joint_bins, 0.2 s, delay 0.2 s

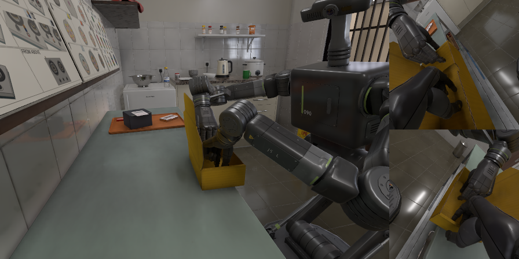R joints 80 41 -62 103 93 -78 -25, 476 -101 865, -1 -7 -100, 12 99 -7, 13, tips 15 28 125, 15 68 125, 6 43 74, -10 40 66, -21 39 59. L joints 70 27 -53 96 83 -81 -35, 494 28 836, 7 -1 -100, 3 100 -1, 11, tips 15 -29 124, 16 -66 125, 7 -44 72, -10 -41 65, -21 -39 59. Torso joints 183. Base. Camera 745 562 1169, -29 -90 -33, -95 31 -1

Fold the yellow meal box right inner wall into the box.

128 128 128 128 128 128 128 4 128 130 126 129 122 126 128 128 126 128 128 127 128 128 128 128 128 128 128 128 128 128 43 128 128 128 128 128 128 128 128 128 128 128 128 128 128 128 128 128 128 128
